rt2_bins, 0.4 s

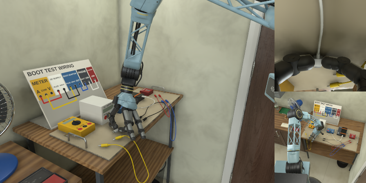R 725 -104 13, 12 35 -93, -90 44 5, 10, tips 0 -21 157, 30 120 161, 0 12 159, -30 115 165. Base. Camera 449 605 452, 24 -92 -32, -97 -26 0

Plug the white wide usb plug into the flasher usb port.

0 128 128 136 128 128 128 255 128 128 128 128 125 131 128 128 128 128 129 127 128 128 128
